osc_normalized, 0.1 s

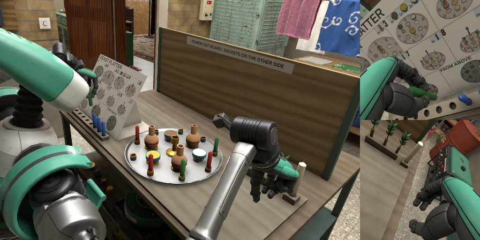R 448 -460 207, -1 0 -100, 99 -12 -1, 23, tips 15 28 124, 24 66 125, 6 66 125, -10 40 66, -22 39 59. L 417 394 165, 0 1 -100, -98 -18 0, 7, tips 16 -35 124, 24 -55 125, 6 -58 125, -10 -42 57, -21 -40 52. Base. Camera -29 -672 620, 61 65 -45, 75 -65 7

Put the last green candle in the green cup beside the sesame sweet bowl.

[0.000, 0.000, 0.000, 0.000, 0.000, 0.000, 0.52, 0.000, 0.000, 0.000, 0.000, 0.000, 0.000, 0.000, 0.000, 0.000, 0.000, 0.000, 0.000, 0.000, 0.000, 0.000, 0.018, -0.134, 0.010, 0.007, -0.004, 0.010, 1.00, 0.000, 0.000, 0.000, 0.000, 0.000, 0.000, 0.000, 0.000, 0.000, -0.006, -0.003, 0.000, 0.000, 0.000, 0.000, 0.000, 0.000, 0.000]
